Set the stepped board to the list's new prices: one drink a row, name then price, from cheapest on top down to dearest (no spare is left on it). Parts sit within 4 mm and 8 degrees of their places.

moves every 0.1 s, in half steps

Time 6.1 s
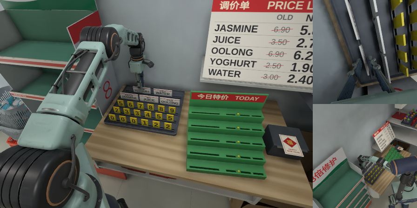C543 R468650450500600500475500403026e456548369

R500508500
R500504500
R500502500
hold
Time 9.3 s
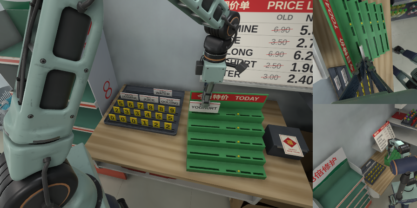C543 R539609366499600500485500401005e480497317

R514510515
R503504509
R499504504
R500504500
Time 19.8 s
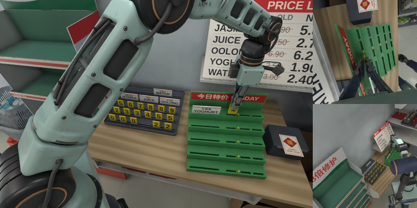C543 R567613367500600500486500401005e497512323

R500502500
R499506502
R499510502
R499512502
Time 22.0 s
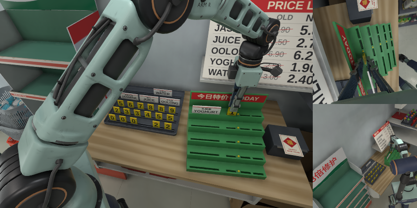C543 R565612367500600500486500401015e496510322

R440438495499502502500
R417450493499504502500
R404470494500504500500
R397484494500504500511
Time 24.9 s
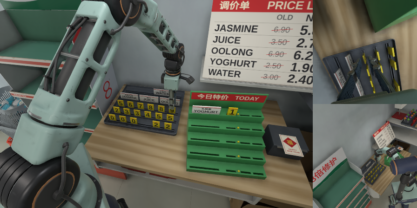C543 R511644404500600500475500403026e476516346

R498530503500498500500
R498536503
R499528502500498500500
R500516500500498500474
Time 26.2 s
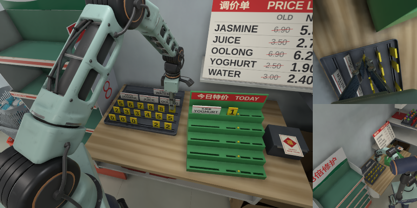C543 R511645404500600500476500403005e477517346

R503406495
R507398493
R512396489e481458465
R517398485
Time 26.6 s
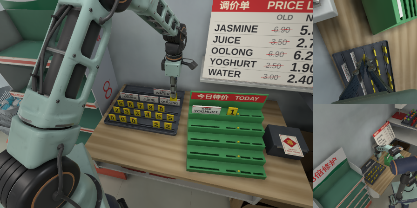C543 R512623403500600501476501403005e473507338

R524400480
R533404474498498499500
R544412465
R556424458499496502500
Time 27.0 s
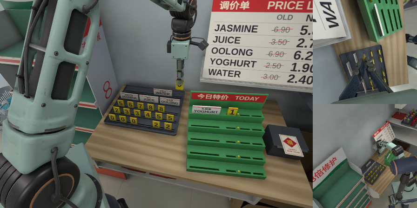C543 R519602397501600500477501403005e472500329

R569440453499496502500
R580456448
R587470448498496499500
R590480451
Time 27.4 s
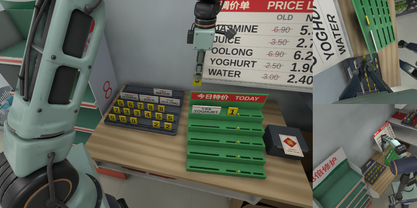C543 R536591386500600500480500402005e478499324

R592492452500496500500
R595498451500496500500
R596504452501496498500e547530499
R594510453499496497500e549534500
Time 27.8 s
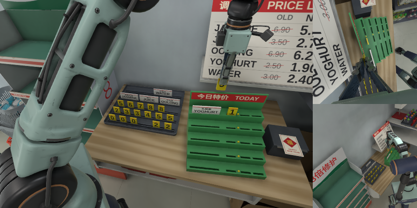C543 R557590375499600500483500401005e489505322

R590524455499496497500e554540499
R587538458e556546497
R572558470501498498500e549546500
R552572478
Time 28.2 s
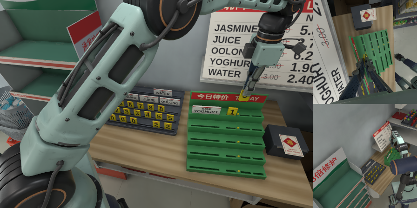C543 R575598367499600500486500401005e501515322

R531572487
R516560494
R507538500
R502520501500498500500
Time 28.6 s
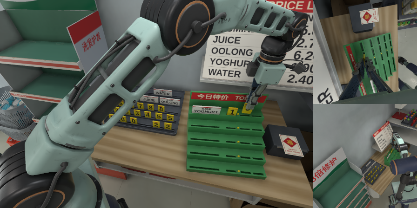C543 R580611365500600500486500401005e505521322

R499510502
R500506500
R500504500
hold
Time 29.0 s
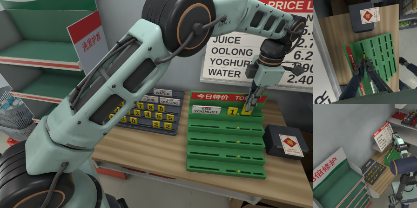C543 R580613365500600500487500401005e506521323

hold
hold
R500504500
R500508500
R500510500
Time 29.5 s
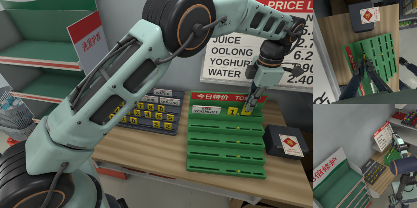C543 R580614365500600500487500401005e506522323

R499510502
R499512502
R500512500
R500512500
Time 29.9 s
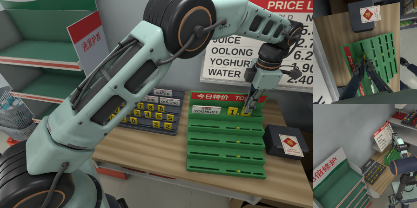C543 R580616365500600500487500401005e506522323

R500510500
R500508500
hold
R500502500
hold
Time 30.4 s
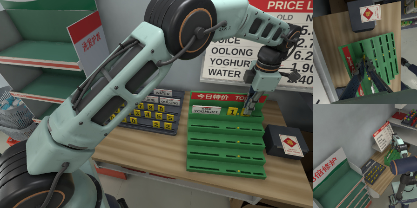C543 R580618365500600500487500401005e506523323

hold
R500502500500500500510
R500502500500500500509
hold
hold
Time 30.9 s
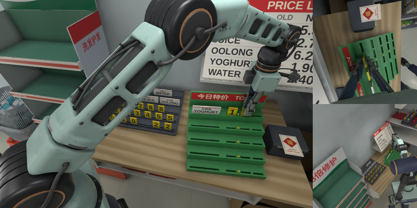C543 R580618365500600500487500401015e506523323

R500498500
hold
hold
R500486500
R497470501
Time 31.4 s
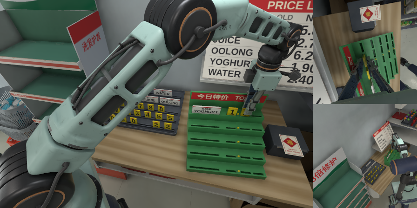C543 R580616365500600500487500401015e506522323

R484450499
R467438499500502500500
R440442499
R415460500
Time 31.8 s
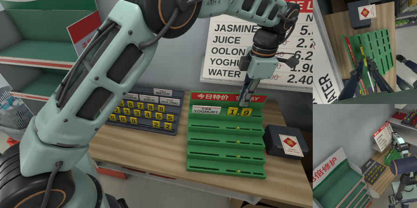C543 R570604365500600501486501401015e499512320

R400484501499502502500
R392502501499504502511
R391512500e431448491
R393514499499502502500
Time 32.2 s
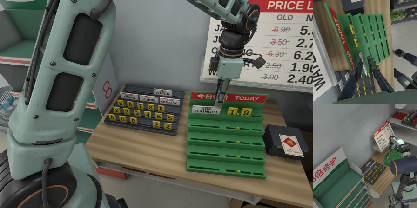C543 R546605365500600500484501401025e484499317

R391518502499504502500
R392522505
R394524509499502502500
R396526513499504502500
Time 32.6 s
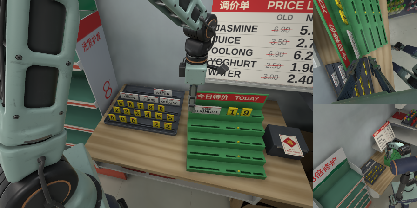C543 R522610366500600500481500402026e471491314

R397530519
R399534523499502502500
R399538527501502503500
R401540531501504503500
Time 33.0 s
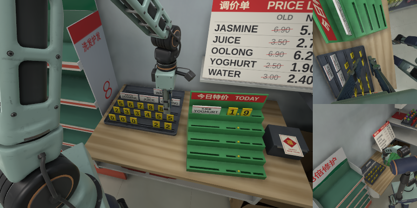C543 R500617371500600500479500402026e464489315

R406542534
R406546537500502500500
R408548541502502501500
R411548541502502501500e474520548
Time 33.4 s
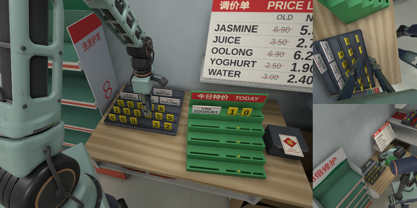C543 R480628380500600500477500403026e460492323

R414550540502504501500
R421550537
R435548530
R452542523
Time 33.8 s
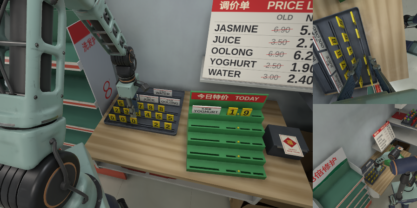C543 R464639387501600500475500403026e454497334

R472530512501502503500
R487518505
R496508502
R500504500
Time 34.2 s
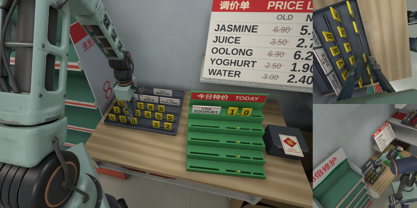C543 R462642388500600500474500403026e453500338

R502504501
hold
R500502500
hold
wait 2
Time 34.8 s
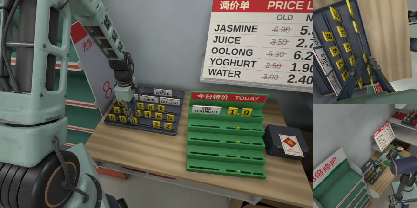C543 R462643388500600500474500403026e453500338

R501508498
R501518498
R500528500500498500500
R500532500
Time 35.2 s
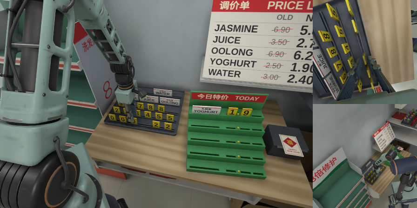C543 R462647388500600500475500403026e454502341

R500526500500498500500
R500516500500498500474
R500508500
R500504500
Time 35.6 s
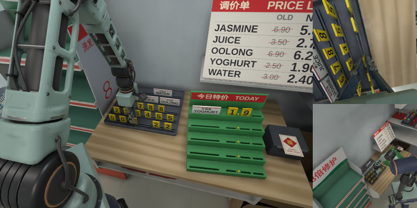C543 R462651388500600500476500403006e455505343

hold
hold
hold
R500488500
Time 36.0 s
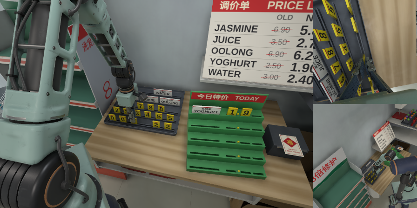C543 R462650388500600500476500403005e455505343

R501472498
R507448497
R516430491
R537422482498500499500e498458443
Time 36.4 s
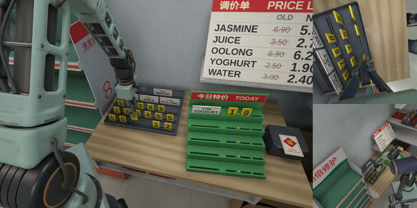C543 R464638387500600501476500403005e454499336

R559426471498498499500
R578442464
R589460459
R593472457498498499500
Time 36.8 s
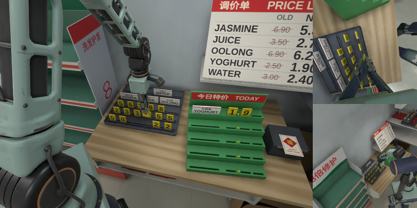C543 R482626379499600500477500403005e458492324

R596480457
R596482457498498499500
R596482457500498500500
R597482455500498500500
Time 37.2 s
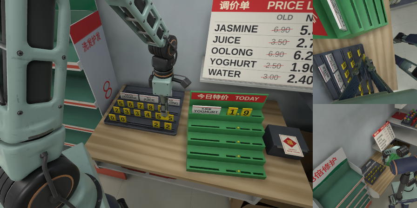C543 R503622369499600500479500402005e465491318

R595482454499498497500
R594482456499496497500e524502487
R596480457
R596482457498498499500
